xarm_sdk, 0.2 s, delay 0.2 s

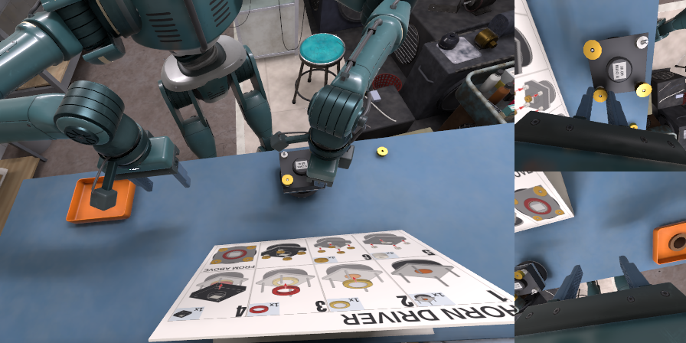R 426 -189 163, 0 -1 -100, -36 -93 1, 68. L 523 106 89, 0 0 -100, -74 67 0, 24. Base. Camera 705 -56 587, -45 8 -89, 41 90 -13
right.set_servo_cartesian([426.0, -189.1, 163.1, 179.6, -0.4, -20.9])
right.set_gripper_position(523)
left.set_servo_cartesian([523.0, 106.5, 89.1, -179.9, 0.2, -132.2])
left.set_gripper_position(183)
base.move(0.0, 0.0, 0.0)

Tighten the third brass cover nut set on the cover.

right.set_servo_cartesian([425.9, -189.0, 163.3, 179.6, -0.4, -20.9])
left.set_servo_cartesian([522.1, 106.1, 89.1, -179.9, 0.2, -155.7])
left.set_gripper_position(98)
base.move(-0.1, 0.0, 0.0)
